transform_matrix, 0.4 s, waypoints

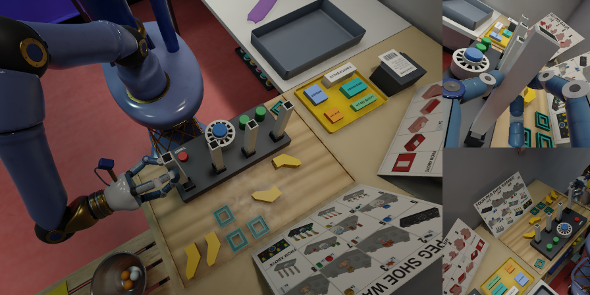R 453 -41 230, -2 98 -17, 100 1 -3, 27, tips 0 -25 147, 17 10 145, -17 10 146. Base. Camera 660 16 726, -37 14 -92, 48 88 -6
matrix: 0.025 1.000 -0.017 0.453 0.175 0.013 0.985 -0.041 0.984 -0.028 -0.174 0.230; gripper: 0.027; thumb: 0.000 -0.025 0.147; index: 0.017 0.010 0.145; middle: -0.017 0.010 0.146
base: 0.000 0.000 0.000

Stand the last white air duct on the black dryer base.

matrix: -0.006 0.999 -0.039 0.453 0.152 0.039 0.988 -0.039 0.988 0.000 -0.152 0.221; gripper: 0.012; thumb: 0.000 -0.014 0.143; index: 0.016 0.004 0.144; middle: -0.014 0.003 0.143
